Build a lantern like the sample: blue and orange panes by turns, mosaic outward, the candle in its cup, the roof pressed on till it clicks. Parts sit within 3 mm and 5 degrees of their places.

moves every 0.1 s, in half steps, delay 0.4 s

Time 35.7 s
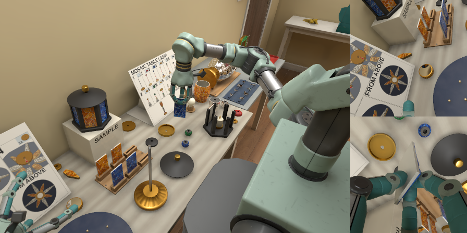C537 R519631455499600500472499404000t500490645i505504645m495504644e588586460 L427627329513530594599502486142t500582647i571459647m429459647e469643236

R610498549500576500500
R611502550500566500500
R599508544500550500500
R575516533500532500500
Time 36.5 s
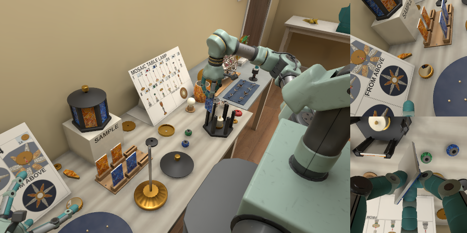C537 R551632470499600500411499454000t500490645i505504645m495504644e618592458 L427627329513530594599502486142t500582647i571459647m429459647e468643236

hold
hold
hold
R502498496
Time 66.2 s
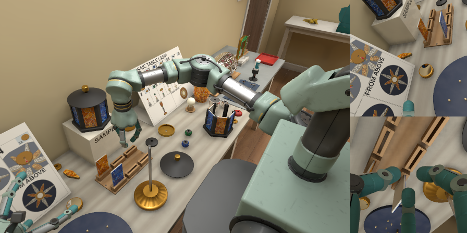C537 R456648405501600499583498444023t500480646i517510647m483510646e524585424 L427628329513530594599502486142t500582647i571459647m429459647e468643236

hold
hold
hold
hold
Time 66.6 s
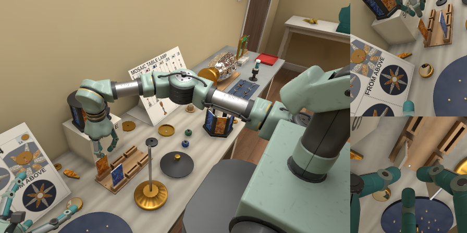C537 R443652398501600499583499444023t500480646i517510647m483510646e512590406 L427628329513530594599502486142t500582647i571459647m429459647e468643236

hold
hold
R506498501
R508498502
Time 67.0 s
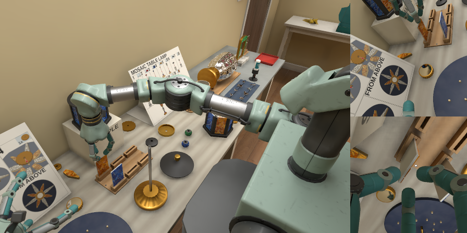C537 R441653397501600500583499444023t500480646i517510647m483510646e512591405 L427628329513530594599502486142t500582647i571459647m429459647e468643236

hold
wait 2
R506506501501502503500
R508516502
R508530502
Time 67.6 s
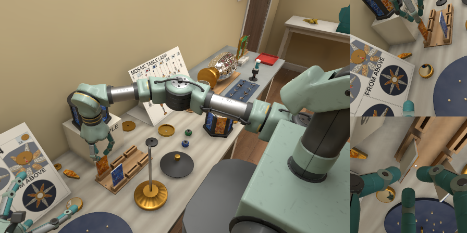C537 R442653397501600500583499444023t500480646i517510647m483510646e512591405 L427628329513530594599502486142t500582647i571459647m429459647e468643236

R506538501
R504538500
R504530500t500503500i496498500m504498500
R504522500t500504500i496497500
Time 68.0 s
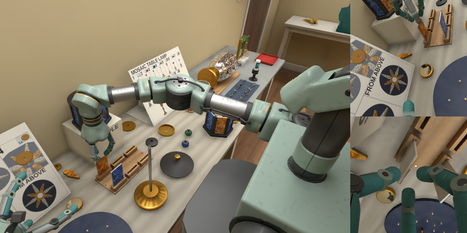C537 R442655397500600500583500443023t500480646i517510647m483510646e512592407 L427628329513530594599502486142t500582647i571459647m429459647e468643236

R506514501t500504500i496497500m504498500
Rt500504500i495497500m504498500
R504502500t500504500i495498500m504498500
Rt500504500i495497500m504498500
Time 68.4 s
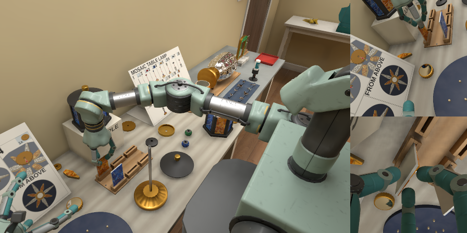C537 R442661397500600500582500443020t500482646i515509647m484509647e512595407 L427628329513530594599502486142t500582647i571459647m429459647e468643236

Rt500504501i495497500m505498500
Rt500499500i499499499m505497500
Rm505497500
R504488500m505496499
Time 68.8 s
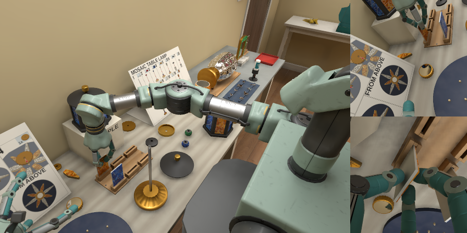C537 R442662397500600500582500443010t500487646i510506647m488507647e512596407 L427628329513530594599502486142t500582647i571459647m429459647e468643236

R504470502t500511495i488492493m511493492
R504436502t500528484i469482475m529482473
R504398500t500540469i458476451m539477450
R514368504t500541464i458475444m541476443
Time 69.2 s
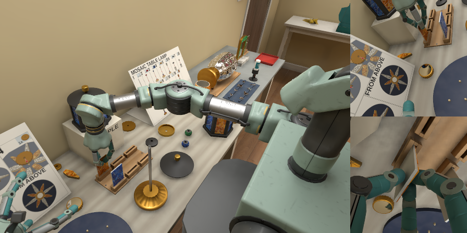C537 R442662397500600500582500443006t500485647i509505646m493505648e512596407 L427628329513530594599502486142t500582647i571459647m429459647e468643236

R527352513t500539465m540475444
R554366532i459475445
R586400551t500538466
R613438570t500538467
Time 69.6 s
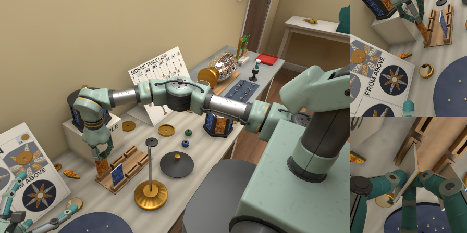C537 R442650397499600500582501443000t500490645i505504645m496504645e513588407 L427628329513530594599502486142t500582647i571459647m429459647e468643236

R632468581500498500500
R640486587500494500500
R645494587500486500500
R645498587499480497500
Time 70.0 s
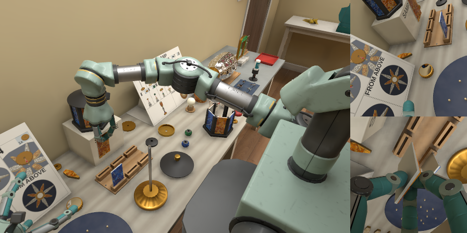C537 R450633402499600500582501443000t500491645i505505645m496504645e523575419 L427628328513530594599502486142t500582647i571459647m429459647e468643236

R645498587499474497500
R643498586499470497500
R640498587501464498500
R639498585501462498500
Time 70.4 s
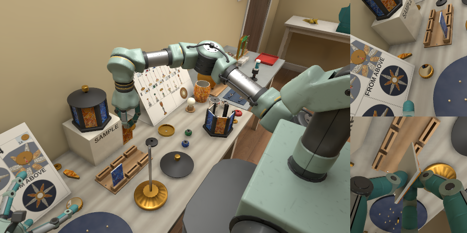C537 R472630416498600501585502447000t500491645i505504645m496504645e543572439 L427627329513530594599502486142t500582647i571459647m429459647e468643236

R637498586500458500500
R637498584498458499500
R637498584498456499500
R637498584501456498500
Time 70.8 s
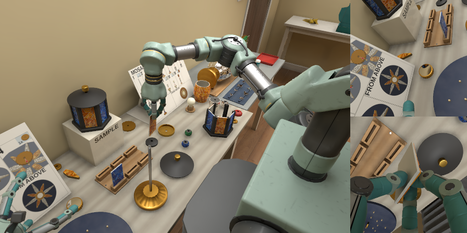C537 R494631430499600500593501462000t500491645i505504645m496504645e565572451 L427627329513530594599502486142t500582647i571459647m429459647e468643236

R636498583501454498500
R636498583501454498500
R636498583501454498500
R636498583501456498500
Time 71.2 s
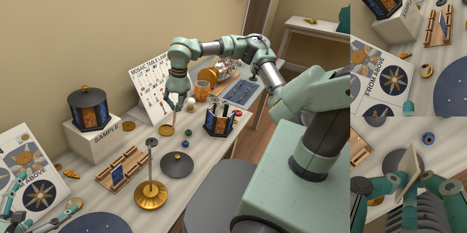C537 R516631444499600500599501485000t500491645i505504645m496504645e589573457 L427627329513530594599502486142t500582647i571459647m429459647e468643236

R635496585500458500500
R637496586500460500500
R638498587501462498500
R637500584501466498500
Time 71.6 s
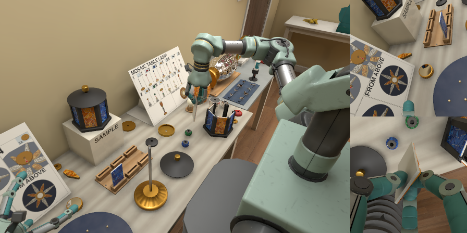C537 R537631457500600500600500510000t500491645i505504645m496504645e610577457 L427627329513530594599502486142t500582647i571459647m429459647e468643236

R633500579501472498500
R619504571501478498500
R592512554501486498500
R562516538501492498500
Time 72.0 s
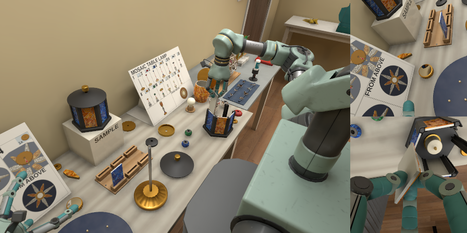C537 R559631471499600500595501531000t500491645i505504645m496504645e628585453 L427627329513530594599502486142t500582647i571459647m429459647e468643236

R533512520501496498500
hold
hold
hold
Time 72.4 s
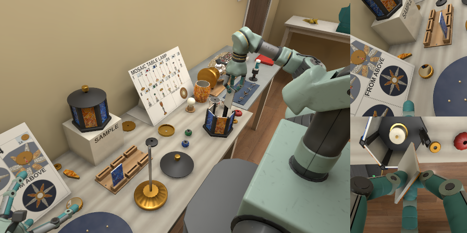C537 R577632482499600499591501542000t500491645i505504645m496504645e637593450 L427627329513530594599502486142t500582647i571459647m429459647e468643236

hold
hold
hold
R498496495
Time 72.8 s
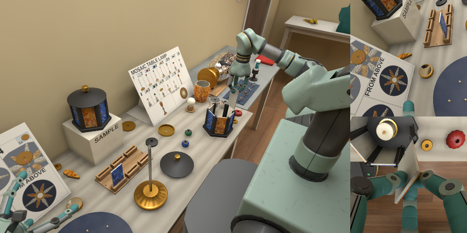C537 R580634484500600500590500543000t500491645i505504645m496504645e638594450 L427627329513530594599502486142t500582647i571459647m429459647e468643236

hold
hold
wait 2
R501498498504502497500
R501500498504502495500
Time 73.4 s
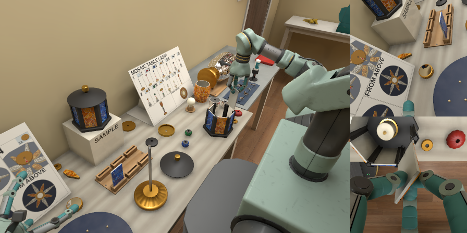C537 R579634484500600500590500543000t500491645i505504645m496504645e638594450 L427627329513530594599502486142t500582647i571459647m429459647e468643236

R501504498504502495500
R501508498
R501514498
R501518498
R501528498
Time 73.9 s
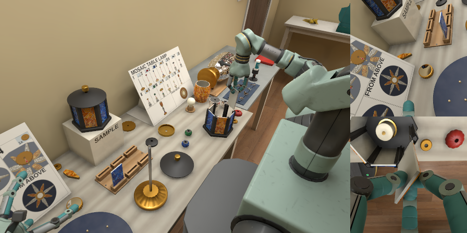C537 R579634484502600502591497542000t500491645i505504645m496504645e637594450 L427627329513530594599502486142t500582647i571459647m429459647e468643236

R501538498
R501556498
R502572496
R504584497502500501500
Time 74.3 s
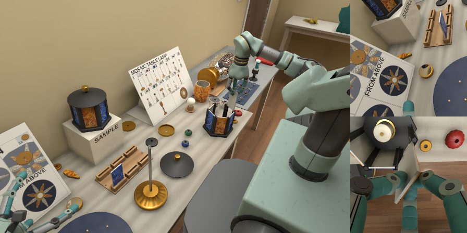C537 R579638484502600502591497542000t500491645i505504645m496504645e638594450 L427627329513530594599502486142t500582647i571459647m429459647e468643236

R504588497
R503576499
R501558498
R501538498
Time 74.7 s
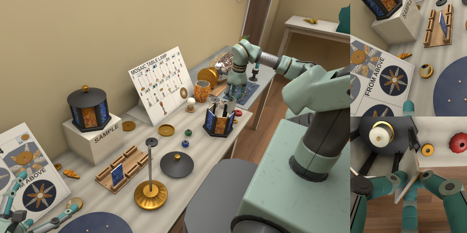C537 R579648484503600502591497542000t500491645i505505645m496504645e639597450 L427627329513530594599502486142t500582647i571459647m429459647e468643236

R501522498t500531477i465478462m535478461
R501510498t500512494i485491490m514491490
R501504498t500499500i501500500m499500500
Rt500498500i501501500m499501500
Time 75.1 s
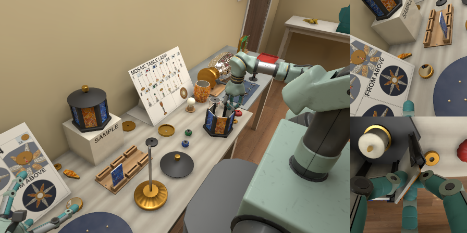C537 R579659484503600502591497542000t500491645i505504645m496504645e640599449 L427627329513530594599502486142t500582647i571459647m429459647e468643236

Rt500497499i502501499m498501499
Rt500497499i503501499m497501499
Rt500491500i508503500m491504500
Rt500492501i509503501m490504501
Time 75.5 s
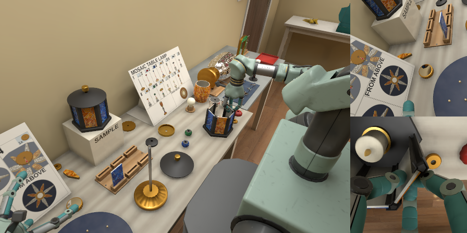C537 R579661484502600502591497542004t500488646i507506646m494506646e640599449 L427627329513530594599502486142t500582647i571459647m429459647e468643236

Rt500496501m492503501
Rt500500501i504502501
R501488498i502501501
R501470498
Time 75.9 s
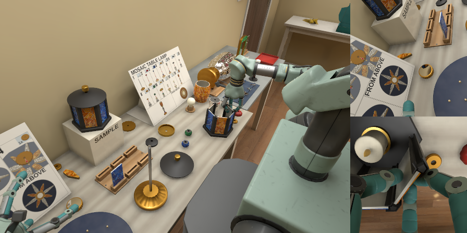C537 R579661484502600502591497542021t500479646i514509646m486510646e640599449 L427627329513530594599502486142t500582647i571459647m429459647e468643236

R494444493500502500500
R483416483
R459414461500506500500
R426434437500512500500
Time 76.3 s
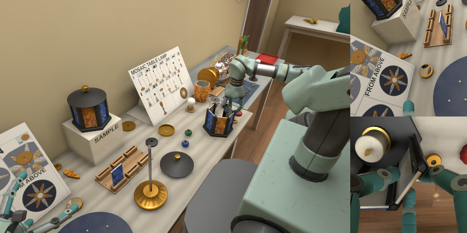C537 R579660484502600502591497542024t500480647i517510646m483510646e640599449 L427627329513530594599502486142t500582647i571459647m429459647e468643236

R401464414500518500500
R385484402500522500500
R380494398499524502500
R380498398499528502500
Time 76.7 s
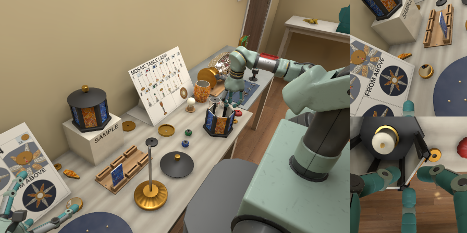C537 R572647478502600503592497538024t500480647i517510647m483510646e637596451 L427627329513530594599502486142t500582647i571459647m429459647e468643236

R380500398498530504500
R382500399498534504500
R382500399498534504500
R382500399499536502500
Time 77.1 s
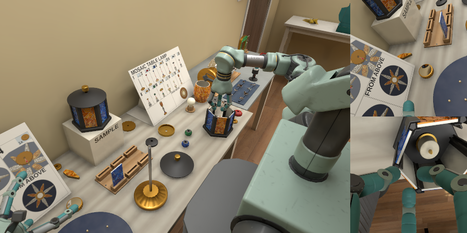C537 R555646465503600503596497527024t500480647i517510647m483510646e623588456 L427627329513530594599502486142t500582647i571459647m429459647e468643236

R382500399499536502500
R382498399499538502500
R383498401498538504500e358488487
R383498401498538504500
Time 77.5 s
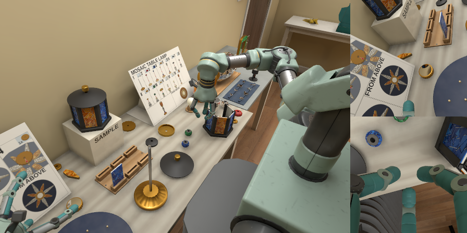C537 R533647447502600502600498507024t500480647i517510647m483510646e604583459 L427627329513530594599502486142t500582647i571459647m429459647e468643236

R383498401498538504500
R383500401499538502500
R383500401499536502500
R383500401499536502500
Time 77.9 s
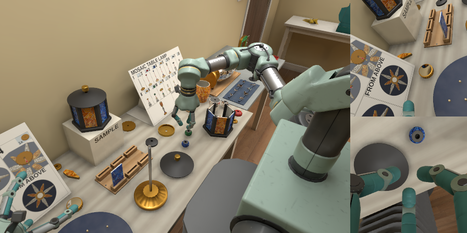C537 R514647431502600501599499486024t500480647i517510647m483510646e580581458 L427628329513530594599502486142t500582647i571459647m429459647e468643236

R383498401499534502500
R384500399498532504500
R384502399498530504500
R382504399499526502500
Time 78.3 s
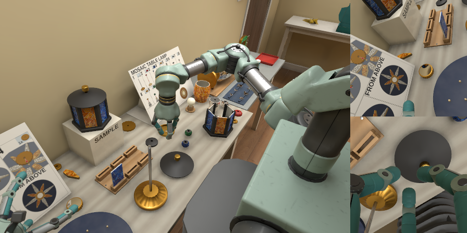C537 R497647417502600501595499469024t500480647i517510647m483510646e557581450 L427628329513530594599502486142t500582647i571459647m429459647e468643236

R385508402499524502500
R389514406499520502500
R407520421499516502500
R432526442
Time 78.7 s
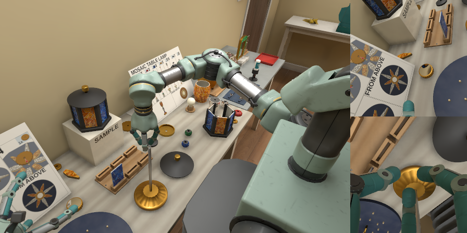C537 R475648399501600500587499452024t500480647i517510647m483510646e537583438 L427628329513530594599502486142t500582647i571459647m429459647e468643236

R461524466501506503500
R483516483
hold
hold
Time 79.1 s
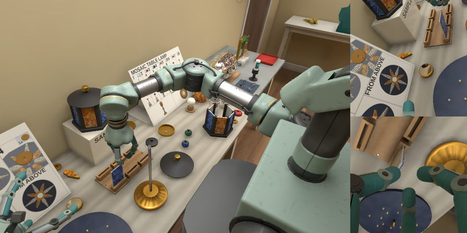C537 R460651387501600500583499444024t500480647i517510647m483510646e522586422 L427628329513530594599502486142t500582647i571459647m429459647e468643236

hold
hold
hold
hold
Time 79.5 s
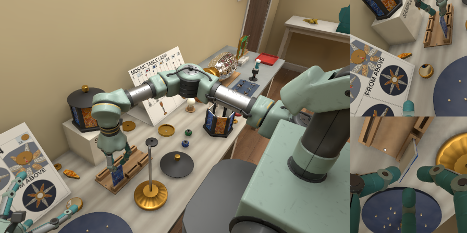C537 R458653386500600500583500444024t500480647i517510647m483510646e520588419 L427627329513530594599502486142t500582647i571459647m429459647e468643236

R505498504
hold
hold
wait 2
R503506499
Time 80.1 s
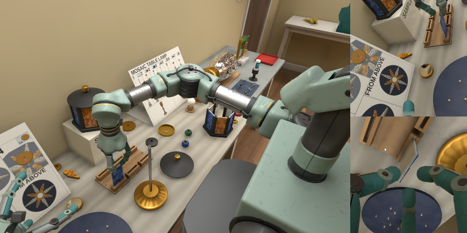C537 R458653386500600500583500444024t500480647i517510647m483510646e520588420 L427628329513530594599502486142t500582647i571459647m429459647e468643236

R504516500
R504530500
R504538500
R504538502
R502532501t500504500i496498500m503498500
R503524499t500505500i496497500m504497500
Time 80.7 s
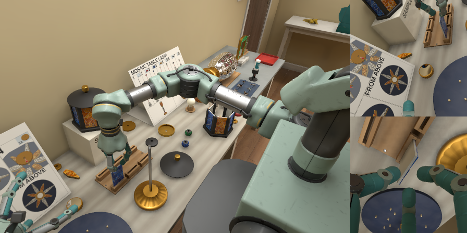C537 R458655386500600500583500444024t500480647i517510647m483510646e520589420 L427628329513530594599502486142t500582647i571459647m429459647e468643236

R503516499t500505500i496497500
Rt500505500i495497500m504497500
Rt500505500i495497500m504498500
Rt500505500i495497500m504498500
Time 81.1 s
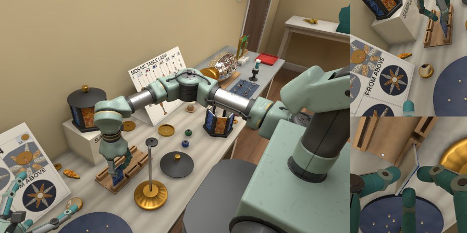C537 R458661386500600500583500444021t500482647i516509647m484510646e520593420 L427628329513530594599502486142t500582647i571459647m429459647e468643236

Rt500500499i497498500m504497500
Rt500499499i500500499m505497499
Rm505496499
R504488502m503498499
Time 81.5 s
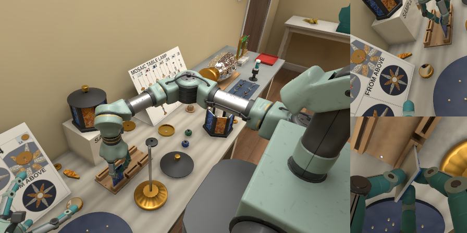C537 R458663386500600500583500444010t500488647i511506647m488507647e520594420 L427628329513530594599502486142t500582647i571459647m429459647e468643236

R504468502t500517491i478487486m519488486
R504436502500498500500t500532478i462478465m535479465
R503398499500492500500t500540465i457475445m541475445
R508368506500484500500t500539466i460476446
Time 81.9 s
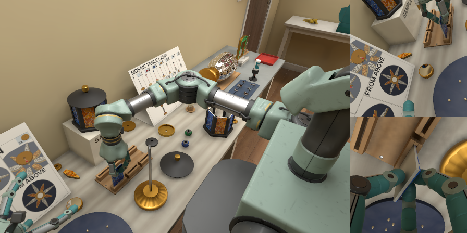C537 R458663386500600500583500444007t500486647i510506647m492505647e520594420 L427628329513530594599502486142t500582647i571459647m429459647e468643236

R521352516500476500500t500537467i460475447
R543366540498466499500t500537468i461475448
R573398567498460499500
R595438590498452499500
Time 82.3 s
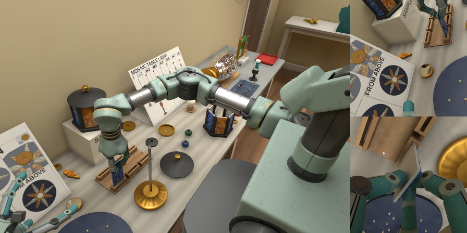C537 R458653386500600500584500445000t500490645i504504644m495504645e520585420 L427628329513530594599502486142t500582647i571459647m429459647e468643236

R608468603500448500500
R611486607500444500500
R612496605500442500500
R610498604500438500500
